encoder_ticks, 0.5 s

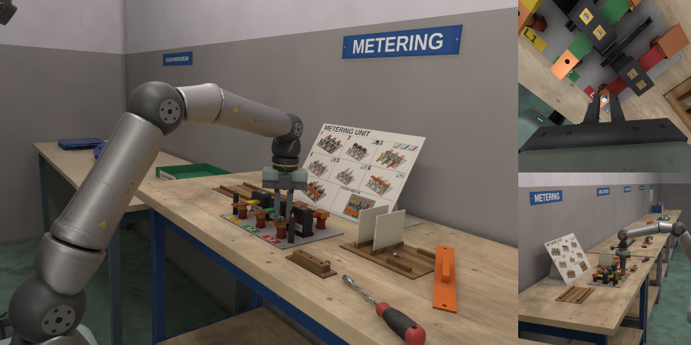R joints -5 26 3 78 -1 77 135, 594 67 67, 0 0 -100, 79 -61 0, 17. Torso joints 362. Base. Camera -48 -696 385, 58 79 -21, 81 -59 4
1988,2343,2077,2932,2034,2920,3587,17,362,0,0,2048

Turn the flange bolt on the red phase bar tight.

2091,2346,2227,2936,1967,2920,2909,17,362,0,0,2048
